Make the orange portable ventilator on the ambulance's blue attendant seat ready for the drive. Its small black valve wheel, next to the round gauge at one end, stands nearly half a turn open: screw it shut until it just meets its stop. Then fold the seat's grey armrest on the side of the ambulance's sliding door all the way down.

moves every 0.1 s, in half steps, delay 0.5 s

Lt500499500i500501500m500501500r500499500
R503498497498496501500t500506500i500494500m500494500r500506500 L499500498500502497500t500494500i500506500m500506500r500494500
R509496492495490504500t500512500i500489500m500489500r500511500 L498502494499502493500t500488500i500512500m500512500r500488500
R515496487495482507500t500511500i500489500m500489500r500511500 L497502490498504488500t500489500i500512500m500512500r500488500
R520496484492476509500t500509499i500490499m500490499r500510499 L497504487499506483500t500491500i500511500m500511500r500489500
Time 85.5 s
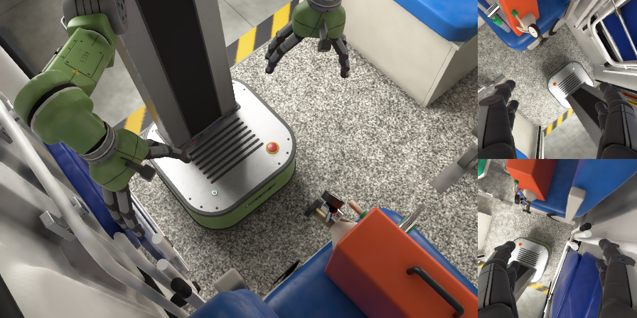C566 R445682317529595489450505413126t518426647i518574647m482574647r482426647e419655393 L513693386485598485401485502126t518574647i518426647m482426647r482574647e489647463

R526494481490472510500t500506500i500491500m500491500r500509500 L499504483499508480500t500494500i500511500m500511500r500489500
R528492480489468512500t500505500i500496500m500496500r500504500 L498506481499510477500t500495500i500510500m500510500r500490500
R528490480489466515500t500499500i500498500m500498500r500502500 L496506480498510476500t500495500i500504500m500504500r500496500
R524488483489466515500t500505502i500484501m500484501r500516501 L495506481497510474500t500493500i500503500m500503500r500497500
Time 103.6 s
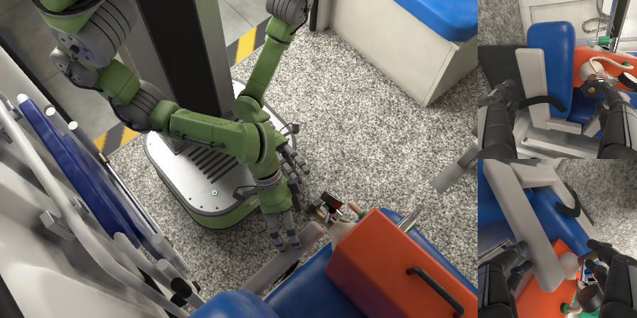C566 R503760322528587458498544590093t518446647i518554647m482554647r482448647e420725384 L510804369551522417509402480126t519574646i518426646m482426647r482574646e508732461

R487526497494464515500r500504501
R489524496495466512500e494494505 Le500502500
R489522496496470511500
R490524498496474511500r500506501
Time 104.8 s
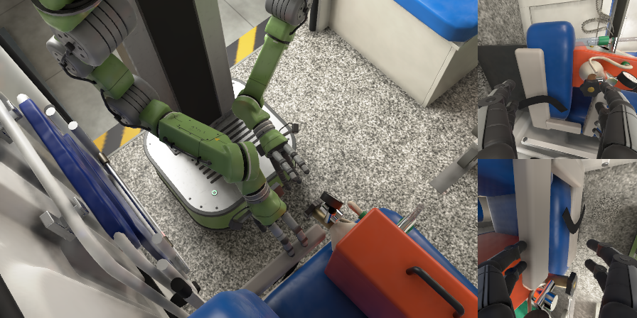C566 R498770320533587463441550564094t519445646i518554647m482554647r482439645e416725388 L510804369551521417509402480126t519574646i518426646m482426647r482574646e508732461

Rt500503501i500495501m500495501r500514503
Rt500508501i500488500m500488500r500518502 L503502497
Rt500513501i500481500m500481500r500524502
Ri500486500m500486500
Rt500508501i500497500m500497500r500519502 L500502497
Rt500504500i500506500m500506500r500514501
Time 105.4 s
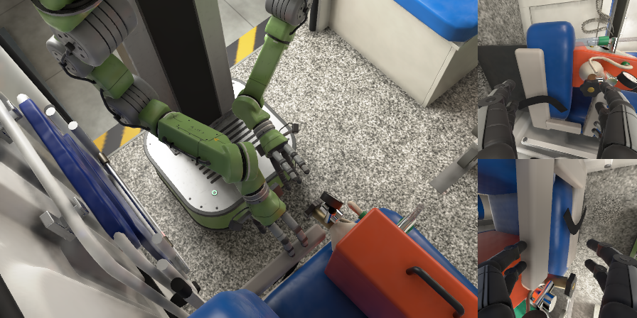C566 R499770320534586462441550563093t518445646i518554647m482554647r482439645e415725388 L510804369551521417509402480126t519574646i518426646m482426647r482574646e508732461

Rt500502500i500509500m500509500r500511501
R496520508t500500501i500509501m500509501r500509502 L502500499
R495506509t500495503i500516502m500516502r500500504
R492482512t500483501i500524500m500524500r500490502
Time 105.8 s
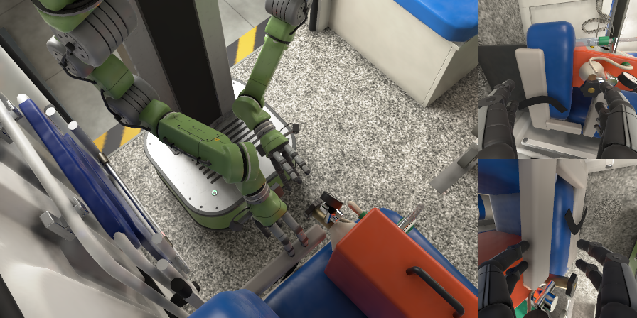C566 R499770320534586462441551563073t519449647i518538647m482538647r482442646e416725388 L510804368551522417509402480126t519574646i518426646m482426647r482574646e508732461

R490454513t499483500i500524498m500524498r500488501
R490426513t499486498r500489499
R487414516r500495499
R486414517r500499500
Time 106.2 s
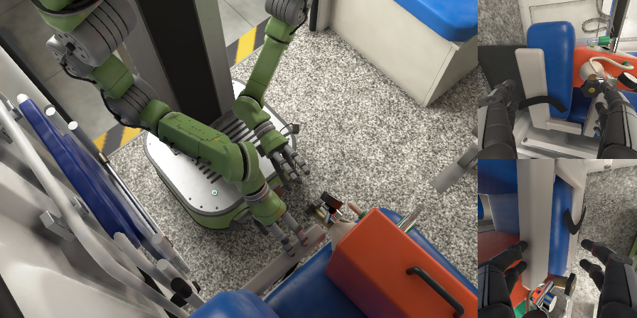C566 R498770321532587463440549563090t519444647i518550648m482550648r482438646e416725388 L510804368551522417509402480126t519574646i518426646m482426647r482574646e508733461

R487420516
R489436512
R494452508
R495470504
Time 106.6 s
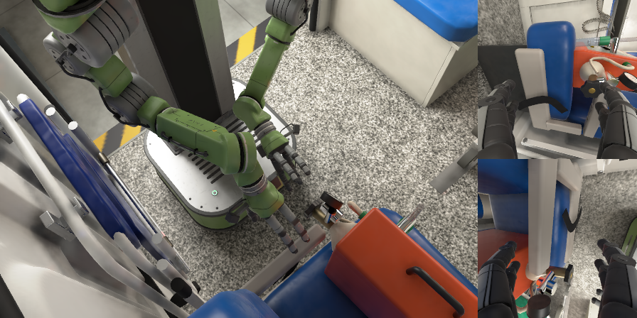C566 R496757324530589465438546564126t518426647i518573647m482573647r482426646e415722388 L510804368551522417509402480126t519574646i518426646m482426647r482574646e508732461

hold
R498498501
hold
hold
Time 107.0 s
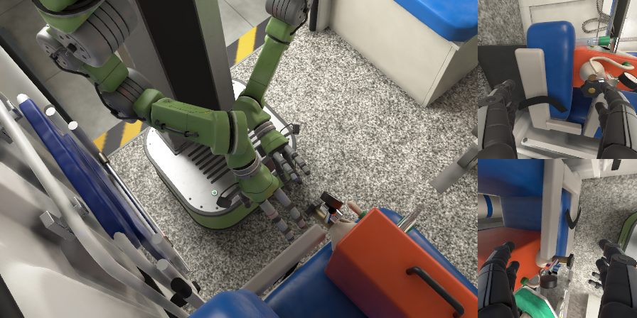C566 R494745326530589466438546564126t518426646i518573646m482573646r482426647e416718388 L510804368551522417509402480126t519574646i518426646m482426647r482574646e508732461

hold
hold
R500500500
hold
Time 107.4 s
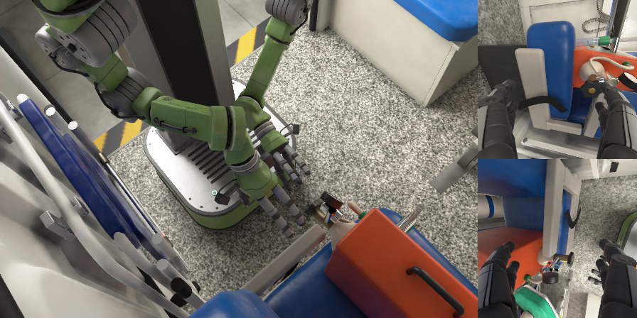C566 R493742326530589466438545564126t518426646i518573646m482573646r482426647e416717387 L510804368551522417509402480126t519574646i518426646m482426647r482574646e508732461

hold
hold
hold
hold
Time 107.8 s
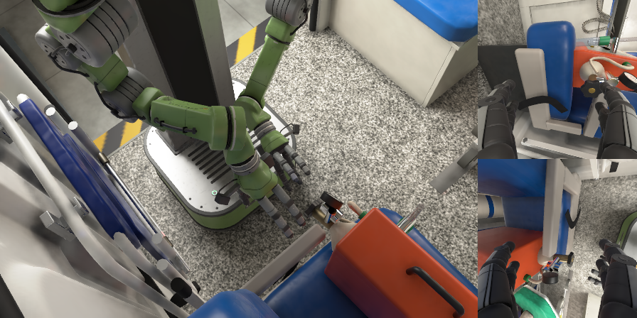C566 R493742326530589466438545564126t518426646i518573646m482573646r482426647e416717387 L510804368551522417509402480126t519574646i518426646m482426647r482574646e508732461

hold
hold
hold
hold
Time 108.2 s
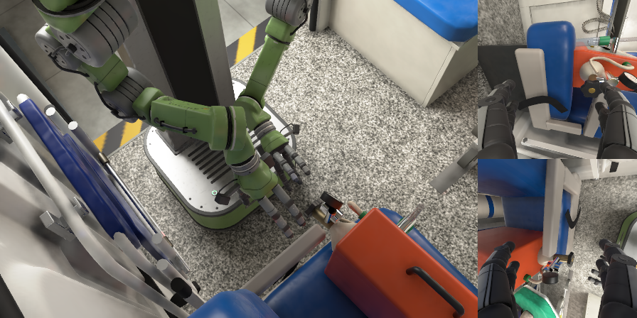C566 R494742326530589466438545564126t518426646i518573646m482573646r482426647e416717387 L510804368551522417509402480126t519574646i518426646m482426647r482574646e508732461

done
